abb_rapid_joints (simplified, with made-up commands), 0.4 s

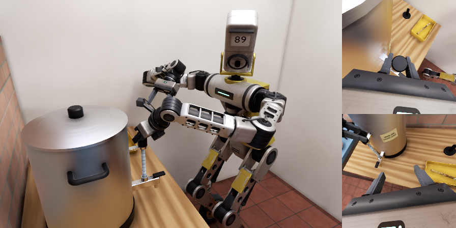R joints 87 47 -57 138 -115 97 67, 411 -125 304, 72 18 -67, 25 -97 0, 79. L joints 90 30 -72 68 -70 71 -38, 591 61 273, 19 -68 -71, -96 -27 0, 33. Torso joints 298. Base. Camera 933 767 702, -51 -76 -40, -83 56 0
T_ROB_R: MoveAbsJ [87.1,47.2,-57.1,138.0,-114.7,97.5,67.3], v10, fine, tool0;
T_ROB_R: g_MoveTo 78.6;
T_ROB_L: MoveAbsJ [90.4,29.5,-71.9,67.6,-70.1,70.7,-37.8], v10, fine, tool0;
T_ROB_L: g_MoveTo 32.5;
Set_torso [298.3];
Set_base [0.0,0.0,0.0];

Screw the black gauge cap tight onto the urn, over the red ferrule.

T_ROB_R: MoveAbsJ [86.7,47.3,-57.4,138.2,-115.3,97.2,67.3], v10, fine, tool0;
T_ROB_L: MoveAbsJ [88.9,29.0,-69.8,67.1,-71.5,71.6,-38.3], v30, fine, tool0;
T_ROB_L: g_MoveTo 49.3;
Set_torso [301.7];
Set_base [0.1,0.0,0.0];
